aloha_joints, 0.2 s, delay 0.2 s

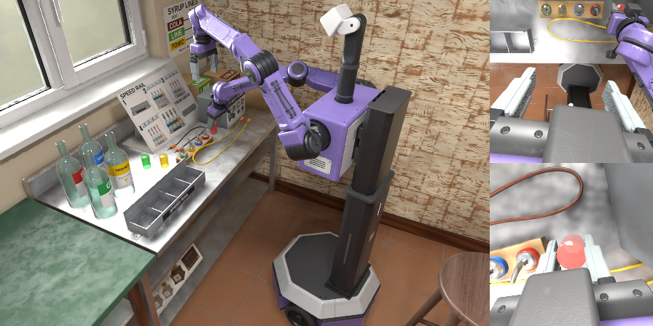R joints 103 -10 57 45 -50 -72 68, 664 53 839, 34 2 -94, 7 -100 0, 35. L joints 150 5 21 52 29 -126 58, 555 192 1174, 0 0 -100, 0 -100 0, 94. Torso joints 639. Base. Camera -415 1193 1737, 50 -64 -59, -79 -61 -1
[2.619, 0.085, 0.370, 0.906, 0.515, -2.192, 1.008, 1.00, 1.793, -0.168, 0.991, 0.786, -0.881, -1.263, 1.189, 0.37, 0.639, 0.000, 0.000, 0.000]

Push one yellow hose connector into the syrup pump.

[2.619, 0.085, 0.370, 0.906, 0.515, -2.192, 1.008, 1.00, 1.771, -0.174, 0.974, 0.781, -0.894, -1.234, 1.185, 0.31, 0.639, 0.000, 0.000, 0.000]
